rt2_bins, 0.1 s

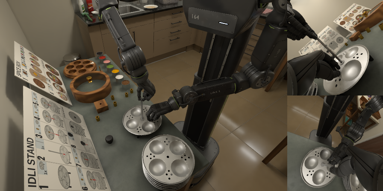R 415 -80 165, 30 -23 -93, -74 55 -38, 0, tips 12 31 104, 13 48 105, 6 37 55, -8 34 49, -18 34 45. L 390 -46 44, 38 -21 -90, -79 44 -43, 0, tips 13 -34 104, 20 -46 105, 5 -47 106, -8 -34 56, -18 -33 50. Base. Camera 746 297 632, -50 -55 -67, -72 69 -2

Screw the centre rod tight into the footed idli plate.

0 128 129 128 127 128 85 255 128 128 128 128 128 128 128 128 128 128 128 128 128 128 128 128 128 128 128 128 128 207 128 128 128 128 128 128 128 128 128 128 128 128 128 128 128 128 128 128
